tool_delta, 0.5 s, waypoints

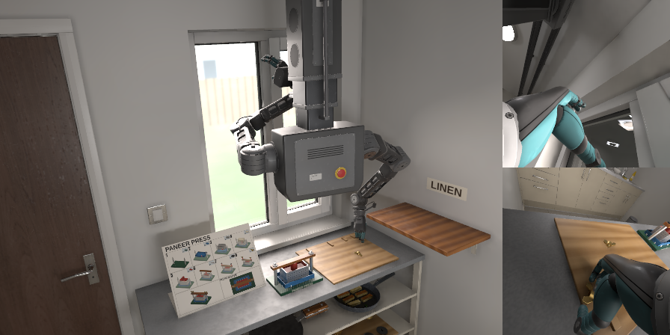R 567 971 1733, 17 97 16, -36 21 -91, 31, tips 16 15 108, 16 78 107, 6 44 74, -10 40 66. L 91 5 1713, -72 -11 69, 29 85 44, 96, tips 15 12 123, 21 -106 124, 4 -106 125, -13 -107 122. Base. Camera 982, -2 28 96, 100 7 0

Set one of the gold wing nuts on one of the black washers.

R500500502501500500476t501511499i501490500m500500500r500500500 L500500500 B500500500
